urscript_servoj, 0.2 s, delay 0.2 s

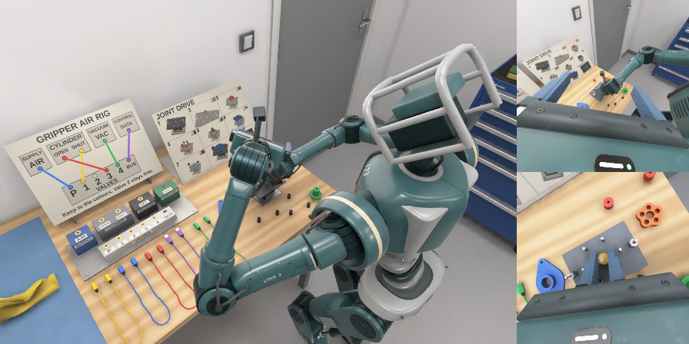R joints 73 -1 -92 85 -139 95 102, 488 64 883, 52 -15 -84, -26 -96 1, 18. L joints 50 67 17 129 -64 87 -1, 317 238 1285, 57 -70 -43, -81 -54 -21, 110. Torso joints 394. Base. Camera -155 669 1818, 53 -46 -71, -64 -76 2
servoj([1.2723, -0.0190, -1.6014, 1.4906, -2.4260, 1.6556, 1.7736]) # right
rq_move(213) # right
servoj([0.8728, 1.1734, 0.2958, 2.2597, -1.1246, 1.5233, -0.0089]) # left
rq_move(0) # left
set_torso([0.394])
set_base([0.000, 0.000, 0.0000])

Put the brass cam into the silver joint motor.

servoj([1.2690, -0.0195, -1.6055, 1.4884, -2.4312, 1.6512, 1.7766]) # right
rq_move(179) # right
set_base([0.000, 0.000, -0.0002])
